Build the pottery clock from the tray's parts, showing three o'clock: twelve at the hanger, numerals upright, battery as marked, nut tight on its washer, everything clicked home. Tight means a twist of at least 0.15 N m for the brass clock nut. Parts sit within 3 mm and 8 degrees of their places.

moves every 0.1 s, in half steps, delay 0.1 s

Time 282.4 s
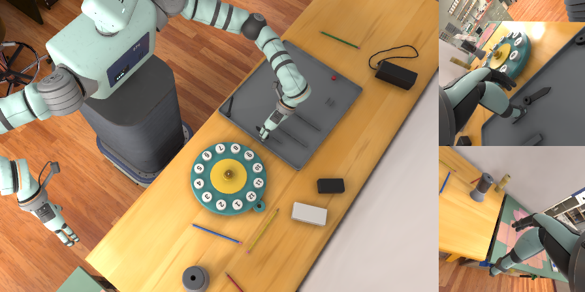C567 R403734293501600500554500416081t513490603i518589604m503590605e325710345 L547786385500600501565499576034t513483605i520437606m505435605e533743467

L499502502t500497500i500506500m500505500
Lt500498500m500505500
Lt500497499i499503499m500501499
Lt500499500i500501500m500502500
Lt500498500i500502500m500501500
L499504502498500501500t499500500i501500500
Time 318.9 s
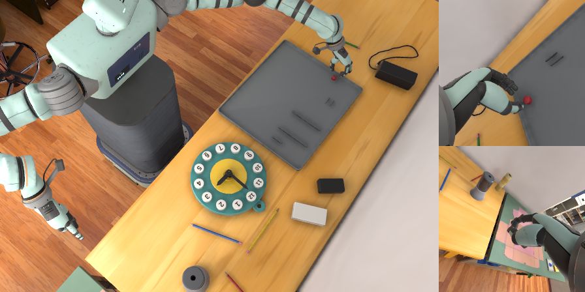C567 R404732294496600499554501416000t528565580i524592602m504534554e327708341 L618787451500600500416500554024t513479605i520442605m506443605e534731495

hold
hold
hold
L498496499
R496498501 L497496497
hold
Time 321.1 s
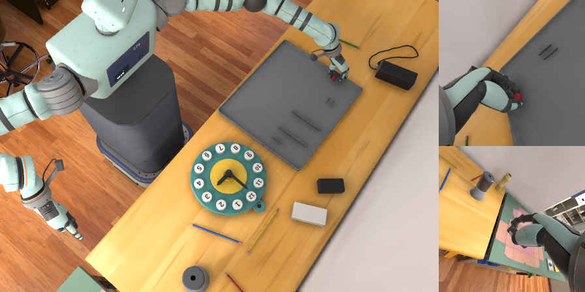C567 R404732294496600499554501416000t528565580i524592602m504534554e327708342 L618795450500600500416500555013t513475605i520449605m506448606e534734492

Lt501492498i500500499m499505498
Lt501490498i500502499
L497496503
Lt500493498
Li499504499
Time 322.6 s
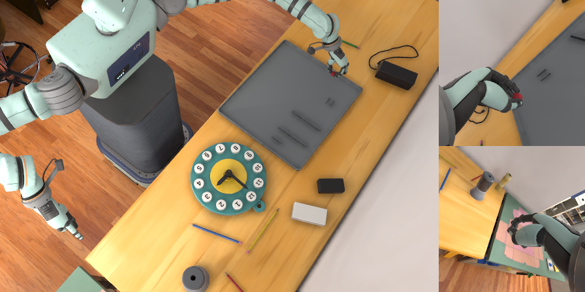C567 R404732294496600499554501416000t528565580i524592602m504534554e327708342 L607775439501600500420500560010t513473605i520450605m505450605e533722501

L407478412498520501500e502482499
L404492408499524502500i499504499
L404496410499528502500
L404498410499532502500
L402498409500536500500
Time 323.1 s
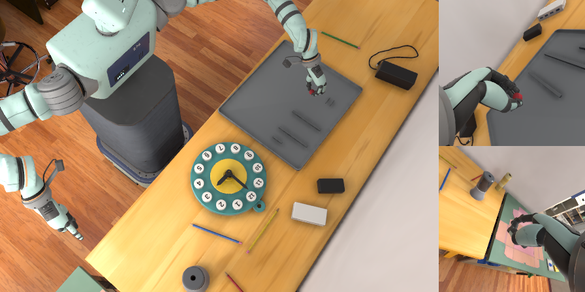C567 R404732294496600499554501416000t528565580i524592602m504534554e327708342 L582772415500600500436500577010t513472604i520450605m505450606e534720498

L404498408500538500500
L406498410499536502500
L406496410499536502500
L405496412500538500500e511512435
L405498412500536500500
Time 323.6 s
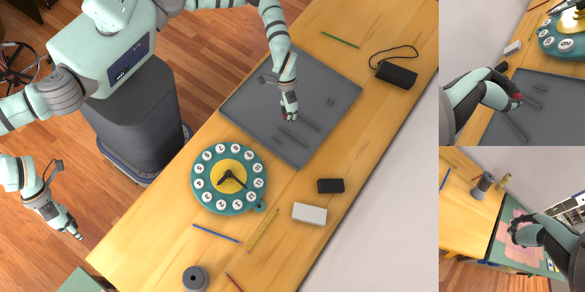C567 R404732294496600499554501416000t528565580i524592602m504534554e327708342 L556772389500600501466500594010t513472604i520450605m505450606e537724484

L405496412498534501500
L407496412498534501500
L407498412498530501500
L407496412498526501500
L407496414500522500500
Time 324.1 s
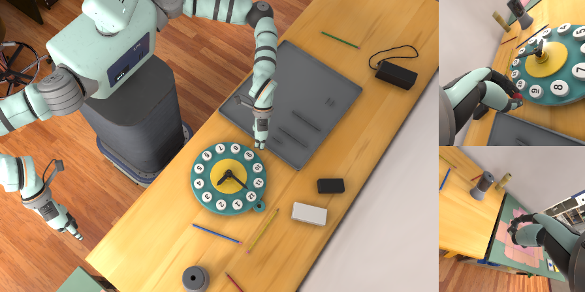C567 R404732294496600499554501416000t528565580i524592602m504534554e327708342 L530772364500600500496500600010t513472604i520450605m505450606e536728461

L410496417500518500500
L419496425498514501500
L439498444498508501500
L461498465498506501500
L481500484
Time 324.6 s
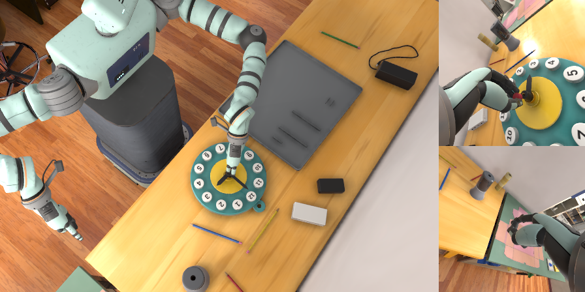C567 R404732293496600499554501416000t528565580i524592602m504534554e327708342 L511772346500600500508500600010t513472604i520450605m505450606e529730441

L493502498
L499502502
hold
hold
hold
hold
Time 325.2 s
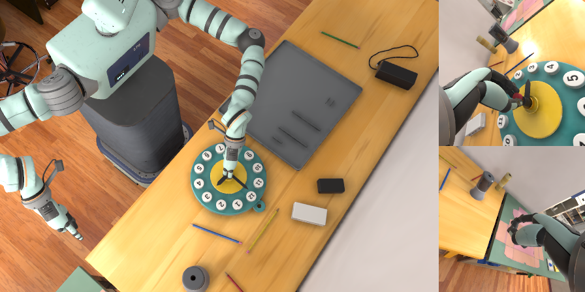C567 R404732293496600499554501416000t528565580i524592602m504534554e327708342 L511773345500600500508500600010t513472604i520450605m505450606e529730440

hold
L501496504
hold
L501496504
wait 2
L501502502
L502504501
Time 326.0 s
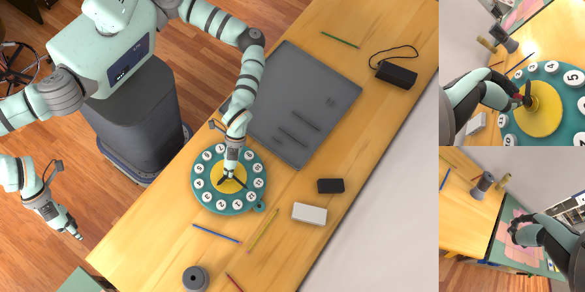C567 R404732294496600499554501416000t528565580i524592602m504534554e327708342 L511773345500600500508500600010t513472604i520450605m505450606e529730441

L502506501
L501510502
L499510502
L499508502
L499504502
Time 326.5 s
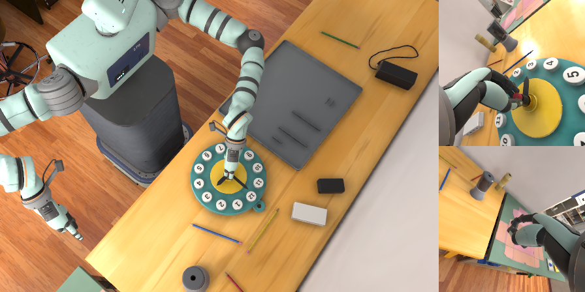C567 R404732294496600499554501416000t528565580i524592602m504534554e327708342 L511776345500600500508500600010t513473604i520450605m505450606e528732441

hold
hold
Lt501492498i500503499m500505498
Lt500497499i500501499m500502499
Lt500501500i500499500m500499500
Lt500501500i500498500m500498500
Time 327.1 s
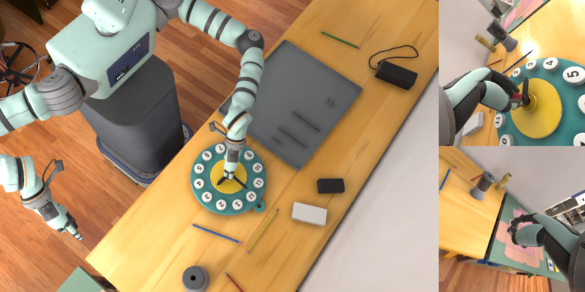C567 R404732294496600499554501416000t528565580i524592602m504534554e327708342 L511776345500600500508500600012t512474605i520449605m506449606e528732441

Lt500502500i500498500m500498500
Lt500502500i500497500m500497500
Lt500505500i500495500m500494500
Lt500504500m500495500
Lt500502500
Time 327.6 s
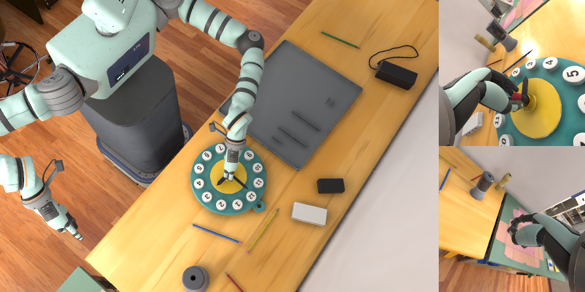C567 R404732293496600499554501416000t528565580i524592602m504534554e327708342 L511777345500600500508500600022t512478605i520444605m506443606e528733441

hold
hold
L501486502
L501476504m500501500
L503474512
L505478517
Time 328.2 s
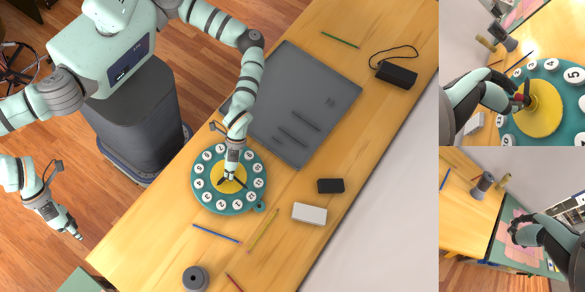C567 R404732293496600499554501416000t528565580i524592602m504534554e327708342 L512774345500600500508500600023t512479605i520443605m506443606e529731441

L508488521
L510494522
hold
hold
L499498502
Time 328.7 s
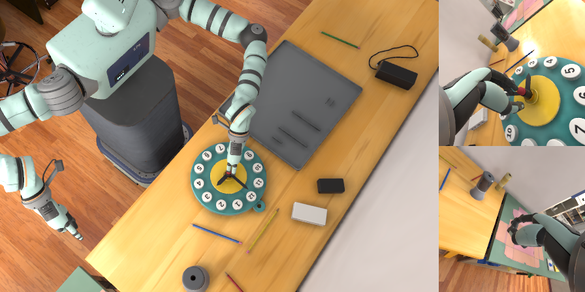C567 R404732294496600499554501416000t528565580i524592602m504534554e327708342 L514772349500600500508500600023t512479605i520443605m506443606e531730445

hold
hold
L499500504
L499502504
L499504502
L499506502
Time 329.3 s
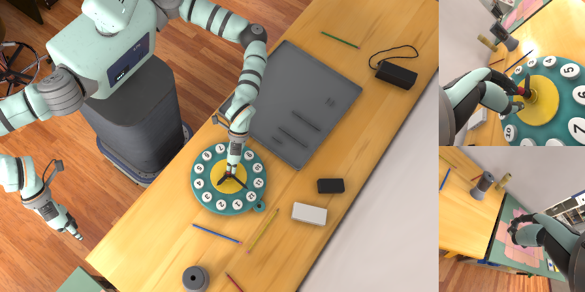C567 R404732294496600499554501416000t528565580i524592602m504534554e327708342 L513773349500600500508500600023t512479605i520443605m506443606e531731445

L499508502
L499512502i500500501
L501516504502500499500
L501518504
L501518504
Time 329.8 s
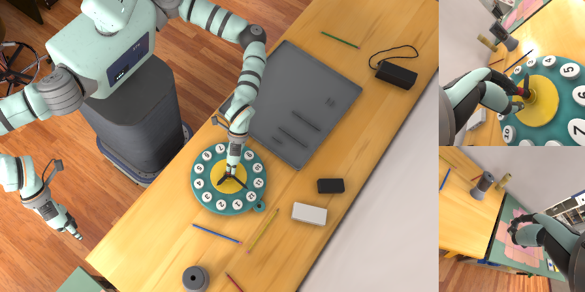C567 R404732294496600499554501416000t528565580i524592602m504534554e327708341 L513774349500600499508501600022t512479605i519445605m506443606e530731445

hold
Li501497502
Li502497502
L502516506i502496502
L502504506
L500490506t500502500i502493501m500498500
L499478504t500507500i501487501m500492500
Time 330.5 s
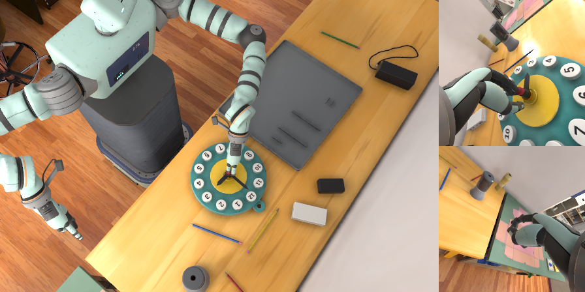C567 R404732294496600499554501416000t528565580i524592602m504534554e327708341 L514774349500600499508501600023t512479605i520444606m506443606e531731445

L499464504t500513500i500484499m500487500
L499444517i499490499m500489500
L503430532i499496499
L509436556
L514454579e524466570
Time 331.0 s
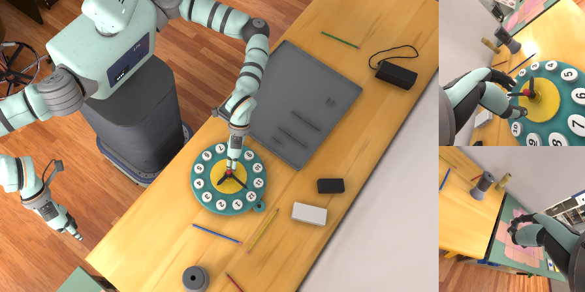C567 R404732294496600499554501416000t528565580i524592602m504534554e327708342 L514761354501600500508500600049t512491605i520429605m506430606e534722451

L515474600
L516490610
L516498603
L514498587
L509498562
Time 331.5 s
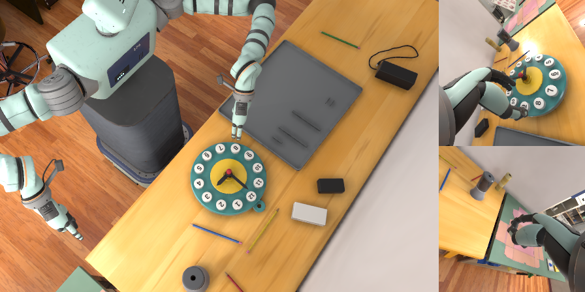C567 R404732294496600499554501416000t528565580i524592602m504534554e327708342 L519756382501600500508500600050t512492605i520429605m506430606e538718477

L504500538
L503500518
hold
hold
L499498502
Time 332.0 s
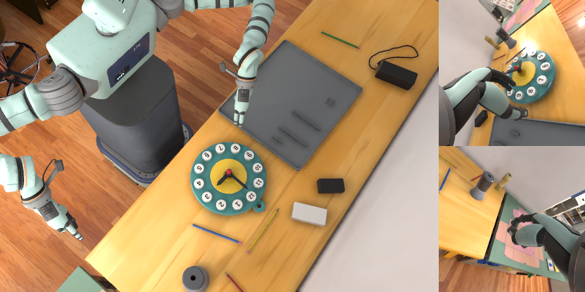C567 R404732294496600499554501416000t528565580i524592602m504534554e327708341 L519757387500600500508500600050t512492605i520429605m506430606e537717482

hold
hold
hold
hold
hold
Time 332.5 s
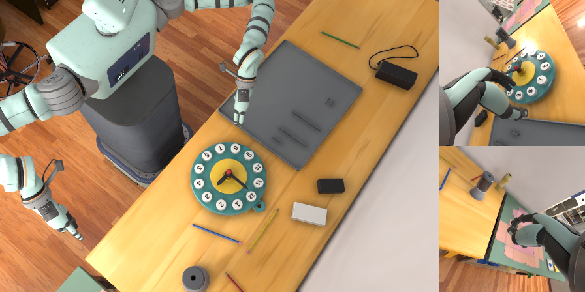C567 R404732294496600499554501416000t528565580i524592602m504534554e327708342 L519757387500600500508500600050t512492605i520429605m506430606e537717482

hold
hold
hold
hold
hold
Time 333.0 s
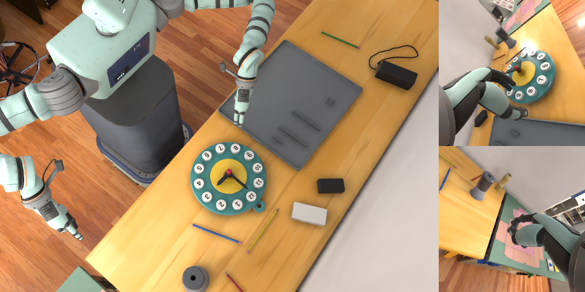C567 R404732294496600499554501416000t528565580i524592602m504534554e327708342 L519757387500600500508500600050t512492605i520429605m506430606e537717482

done
